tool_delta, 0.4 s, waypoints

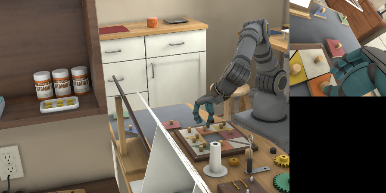R 165 516 1088, -4 100 2, -70 -4 71, 22, tips 13 22 105, 20 56 106, 5 56 106. Base. Camera 568, -2 35 93, 100 7 0

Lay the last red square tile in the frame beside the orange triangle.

R517623498504499491501t500500500i500500500m500500500
